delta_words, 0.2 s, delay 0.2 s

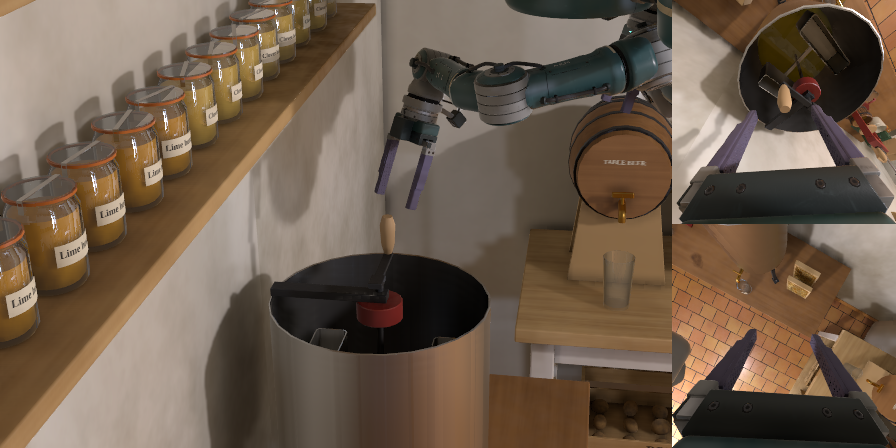R 503 642 2022, -31 95 -9, -18 4 98, 80. L 77 732 1811, -30 93 -20, 56 0 -83, 80. Camera 2104, -2 40 92, 100 4 0

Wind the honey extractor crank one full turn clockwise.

L left 16 down 44 near 12 tipaway 0 close 30
